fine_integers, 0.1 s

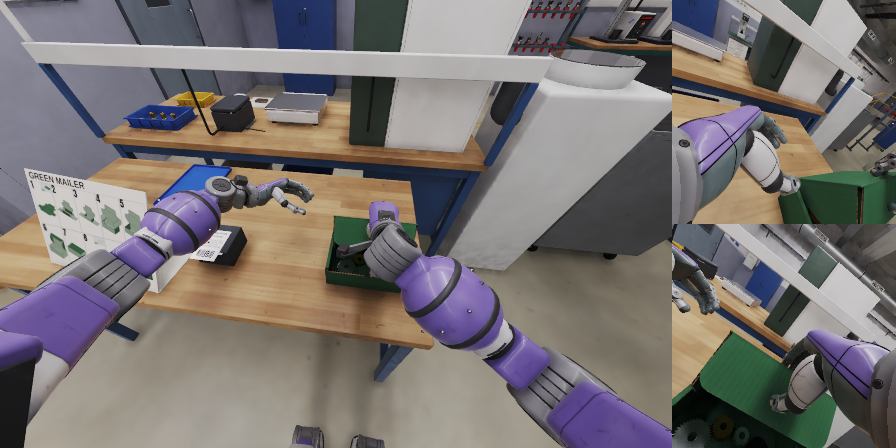R 487 -39 197, 41 0 -91, 91 -1 41, 41, tips 15 19 124, 21 75 125, 4 75 126, -12 75 122. L 569 161 188, -7 -87 -49, -100 8 0, 54, tips 15 -12 124, 21 -81 125, 4 -81 125, -12 -82 122. Base. Head 7 47. Camera 93 10 626, 67 9 -73, 13 -99 0
48688,-3895,19661,19983,19755,4268,4068,1507,1925,12426,2085,7509,12494,428,7476,12559,-1210,7468,12204,56866,16113,18812,15018,-16285,8709,5427,1461,-1212,12428,2075,-8134,12508,416,-8145,12486,-1227,-8190,12164,0,0,0,1268,8234

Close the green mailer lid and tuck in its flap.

47131,-3922,17931,19058,18822,5647,3965,1551,1955,12441,2079,7468,12486,424,7437,12556,-1212,7448,12200,56912,16122,18794,15027,-16287,8704,5420,1494,-1296,12386,2072,-8154,12509,419,-8159,12486,-1223,-8197,12160,8,14,0,1245,8233
